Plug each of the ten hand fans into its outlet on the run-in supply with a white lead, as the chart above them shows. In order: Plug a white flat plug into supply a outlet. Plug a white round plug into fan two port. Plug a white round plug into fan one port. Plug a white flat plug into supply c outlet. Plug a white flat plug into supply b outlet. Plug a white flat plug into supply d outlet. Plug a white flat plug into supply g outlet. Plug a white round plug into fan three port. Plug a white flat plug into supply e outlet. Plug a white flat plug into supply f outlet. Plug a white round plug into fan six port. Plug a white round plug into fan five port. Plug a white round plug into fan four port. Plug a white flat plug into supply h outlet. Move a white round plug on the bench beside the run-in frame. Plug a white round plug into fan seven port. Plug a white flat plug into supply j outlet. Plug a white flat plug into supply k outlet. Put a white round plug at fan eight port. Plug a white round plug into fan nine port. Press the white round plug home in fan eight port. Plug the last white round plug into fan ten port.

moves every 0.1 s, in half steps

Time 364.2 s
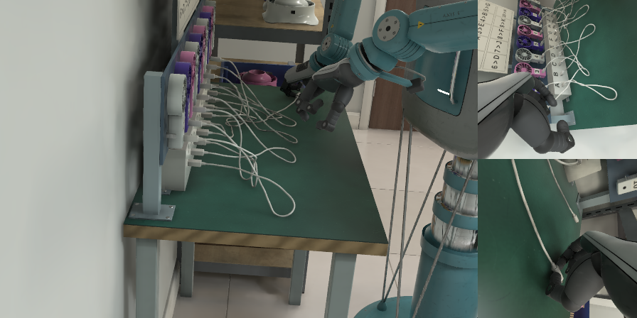C523 R555652732514588546404500529000t517536606i519558607m506543570e591547736 L538601531457587476548499412018t517476606i517430608m507456575e620534477

R498474500500498500500t503520487i504481488m500500497
R494468501500492500500t503517489i503484490m500500497
R484470500500482500500t502513492i502487493m500500497
R473476500500472500500t502509494i502491495m500500497
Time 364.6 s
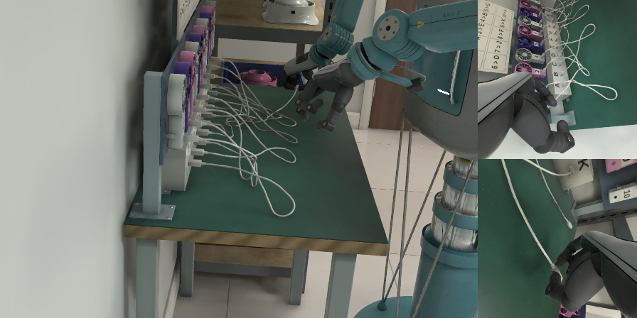C523 R552645732510588547402500520000t517536606i521558607m506543566e596543738 L538601531457587476548499412018t517476606i517430608m507456575e620534477

R465480501500464500500t501509495m501500497
R465482502498462500500
R465482502498462500500t502510495i500491495m500501498
R465484502498462500500t503512493i501489493
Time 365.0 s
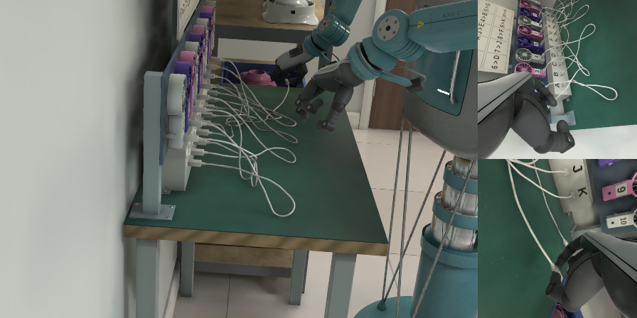C523 R544642732497588548400500492000t517536606i520558607m507544563e600539739 L538601531457587476548499412018t517476606i517430608m507456575e620534477

R463484502498462502500t503514491i502487491m500501499
R463484502498462502500t503516490i502485490
R464480498500462500500t503519488i503483488
R462476494500462500500t503521486i504482487
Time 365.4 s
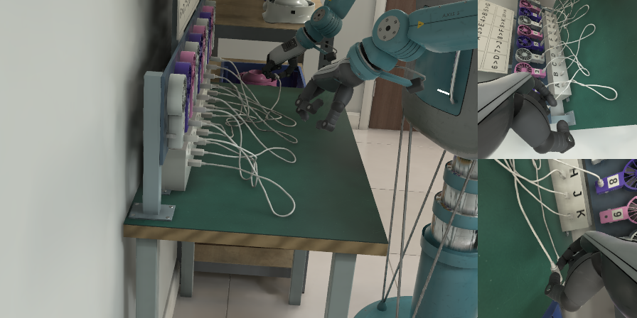C523 R536638732484588544406500465000t518536606i518558607m507545563e603536739 L538601531457587476548499412018t517476606i517430608m507456575e620534477

R463474490500462500500
R463474490500462500500t503523485i505480487
R462474488500462500500
R460472487498462500500
